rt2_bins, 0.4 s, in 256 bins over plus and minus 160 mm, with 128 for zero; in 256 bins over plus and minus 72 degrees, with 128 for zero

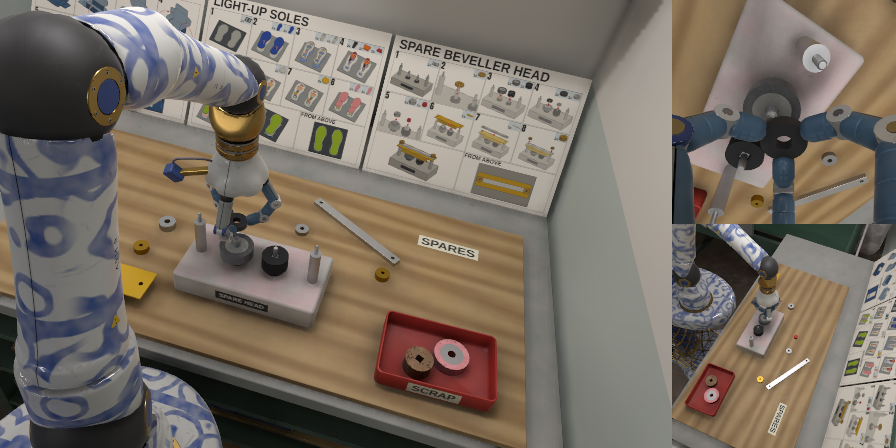R 437 1 126, 1 1 -100, 100 0 1, 28, tips 0 -23 132, 19 11 132, -19 10 132. Base. Camera -146 -237 721, 73 10 -67, 25 -96 13

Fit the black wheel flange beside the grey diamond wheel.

0 123 125 128 128 128 128 230 128 128 128 128 128 128 129 128 127 128 128 128
